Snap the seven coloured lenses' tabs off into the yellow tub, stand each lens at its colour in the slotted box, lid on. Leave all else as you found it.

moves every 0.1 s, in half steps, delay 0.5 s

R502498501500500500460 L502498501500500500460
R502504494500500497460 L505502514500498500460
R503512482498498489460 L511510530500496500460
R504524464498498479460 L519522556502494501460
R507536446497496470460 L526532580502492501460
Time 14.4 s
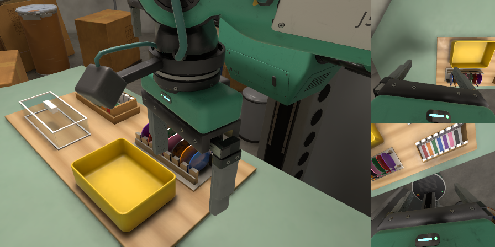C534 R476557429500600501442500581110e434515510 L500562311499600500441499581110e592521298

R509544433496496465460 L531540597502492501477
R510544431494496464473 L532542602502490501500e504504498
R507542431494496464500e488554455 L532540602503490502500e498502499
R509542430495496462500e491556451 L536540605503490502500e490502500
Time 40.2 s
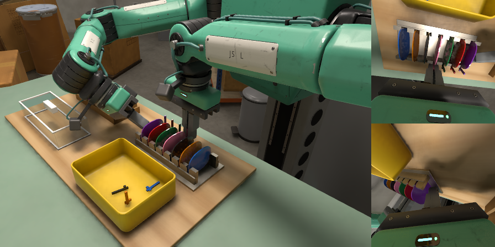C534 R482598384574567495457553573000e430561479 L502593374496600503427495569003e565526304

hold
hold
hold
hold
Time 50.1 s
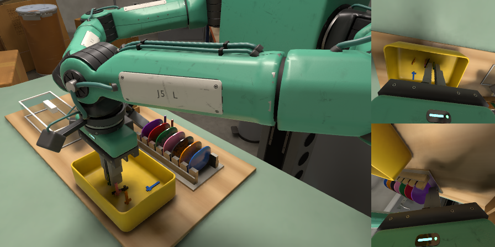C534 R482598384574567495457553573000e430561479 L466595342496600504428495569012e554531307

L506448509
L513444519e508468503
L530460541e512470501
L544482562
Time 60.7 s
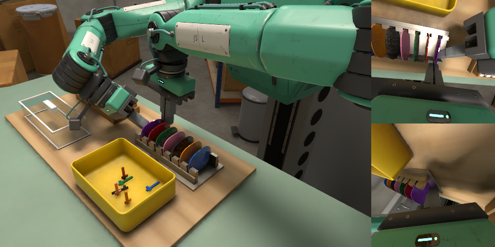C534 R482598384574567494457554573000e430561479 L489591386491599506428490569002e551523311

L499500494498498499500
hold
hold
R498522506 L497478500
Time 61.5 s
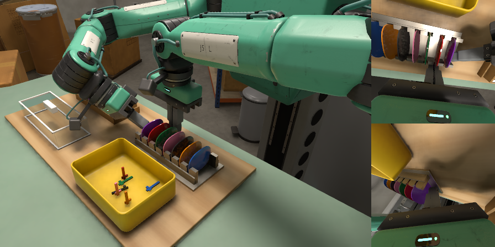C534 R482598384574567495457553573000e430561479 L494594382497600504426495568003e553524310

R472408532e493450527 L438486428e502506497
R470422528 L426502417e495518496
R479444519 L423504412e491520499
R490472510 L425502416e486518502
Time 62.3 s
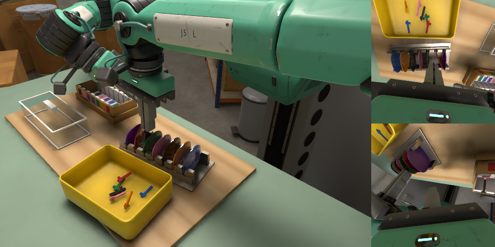C534 R475578391572570496456550574000e429549485 L476583364497600504426495568003e555522309

L496550495
L502530501
hold
hold
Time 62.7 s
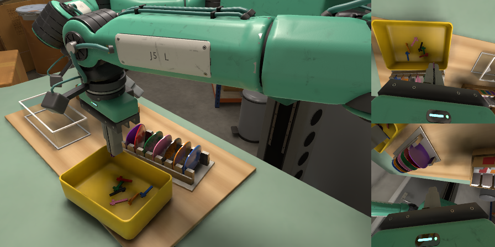C534 R475577392572570496456550574000e428549486 L465589351497600504426495568003e551527310

hold
hold
hold
R503500500 L504500501
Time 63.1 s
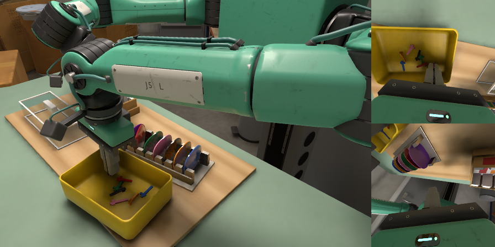C534 R475577391572570496455550574000e429549486 L464596350496600503426495568003e550530310

L506500499
R503500500
hold
R502500501
hold
L502498501500500500510
hold
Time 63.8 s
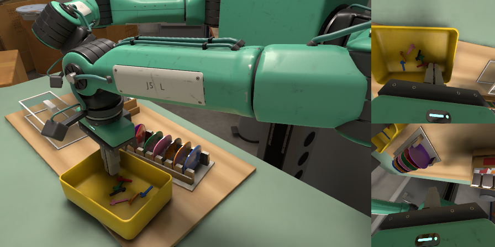C534 R475577391572570496455550574000e429549485 L464596350496600503426495568003e551530309

hold
hold
R503500500499500504512 L502488501
R505502496500498510500 L502468501
R508504489500498520500 L510446500
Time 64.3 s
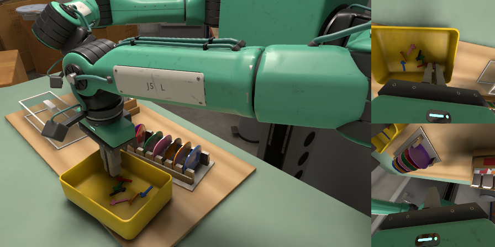C534 R475577391572570496455550574000e429549485 L464596350496600503426495568013e551530309

R512506484499496529500 L525432493e524466495
R514508481500496534500 L552436483498500499500e543468484
R515508479500496537500 L580450474e569474473
R514508478499494539500 L599464465
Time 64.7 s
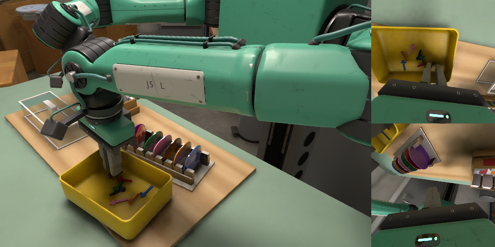C534 R475577391570572497454549574012e429548485 L464593350496600503426495568013e551529310

R514508478499494539500 L605468464500500497500
R511508478499496539500 L606466466
R510506480500496537500 L605468467
R510504480500496537500 L605468464498500496500e603498480
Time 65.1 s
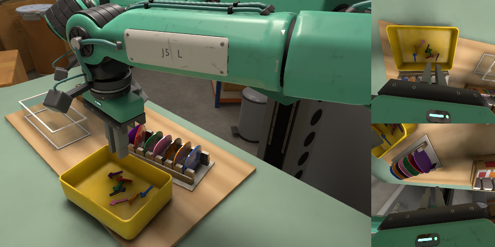C534 R477579387551586498442536573012e430540478 L474581346497600503426496568013e561523306

R511504478500496537500 L607468464e603498488
R510504483498496533500 L606466466
R508502489500496524500 L605466464
R504500495499498514500 L603468466498500496500
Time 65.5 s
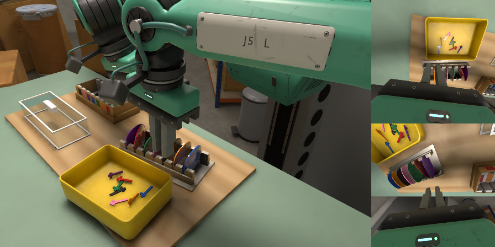C534 R479581382526597500431519570012e433531469 L496574339497600502427496568013e582522300

L601468469
R499500502499500502500 L589470473
R500500503 L567478479
L541486488
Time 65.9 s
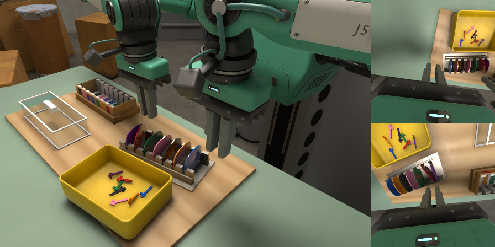C534 R481582378503600500427502568012e438524461 L518568331498600502427498568013e605523298

L518492496
L504496501498500499500
hold
L500498503498500499500
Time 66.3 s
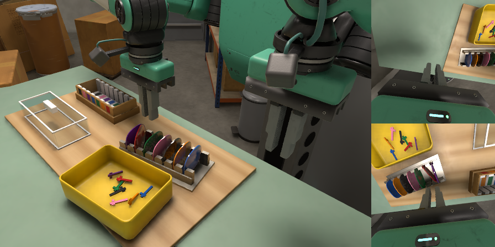C534 R481582377500600500427500568012e438523460 L536562325499600501426499568013e623528299

L500498503
hold
hold
R501496506
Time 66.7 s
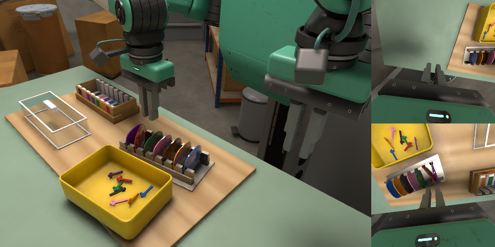C534 R481582377500600500427500568012e438523460 L539562324500600500426500568013e625528299

hold
R500498503
hold
R499500502500498500497
R497500498500492500500
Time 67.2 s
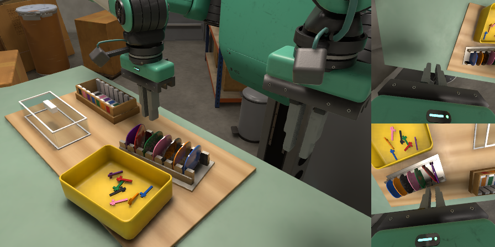C534 R481582377500600500427500568012e438523460 L539562324500600500426500568013e625528299

R496500492500486500500
R492502484500476500500
R486502478500466500500e506508482
R485502477500462500500e507508480
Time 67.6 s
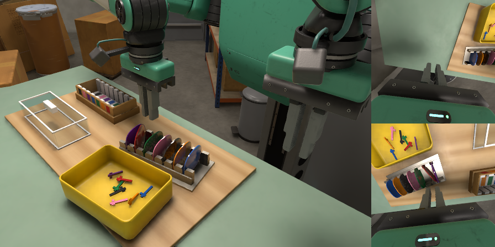C534 R481582377500600500426500567008e438523460 L539562324500600500426500568013e625528299

R486502475500460500500e507510480
R486504475500460500500 Le499492502
R485504477499464502500 L500498503
R488502482499470502500
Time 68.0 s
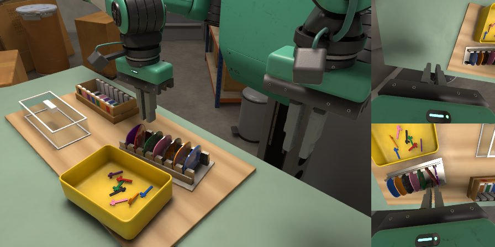C534 R479583374500600500416500554008e439525457 L539562324500600500426500568013e625528299

R494500488500478500500
R496500495
hold
R499498502499500502500
